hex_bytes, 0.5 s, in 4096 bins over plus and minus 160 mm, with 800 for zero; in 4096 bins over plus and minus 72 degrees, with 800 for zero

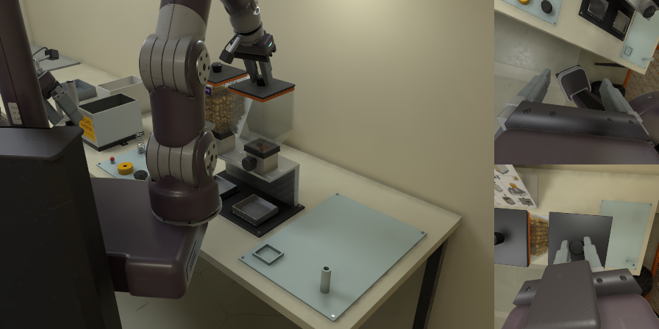R 29 383 1142, 21 91 36, 87 0 -50, 29. L -460 454 1068, 42 90 13, 76 -27 -59, 94. Base. Camera 792, -1 49 87, 100 2 0

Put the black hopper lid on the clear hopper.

7FD7F480C800800800767800800800800800800000800800800
